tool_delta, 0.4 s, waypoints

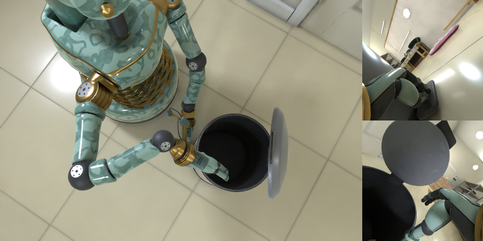R 104 813 7, 30 94 -17, 82 -35 -46, 71, tips 13 -3 105, 17 80 106, 3 81 105. L 30 1199 90, 0 87 -49, 2 49 87, 0, tips 11 -37 101, 19 -40 105, 3 -42 104. Camera 1224, 1 98 18, 100 -1 0

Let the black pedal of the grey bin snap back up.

R427476457501497516501t500500500i500500500m500500500 L501506505498501499500t500501500i500500500m500499502
